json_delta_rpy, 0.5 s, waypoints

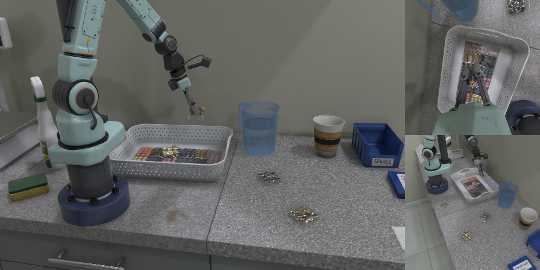R 195 281 164, 30 16 -94, 48 -88 1, 4. Camera 451 -690 521, -22 89 -40, 97 22 -4

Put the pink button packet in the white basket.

{"arm": {"position": {"x": -8.7, "y": 2.2, "z": -116.0}, "rotation": {"roll": -0.1, "pitch": 0.9, "yaw": 4.9}}}
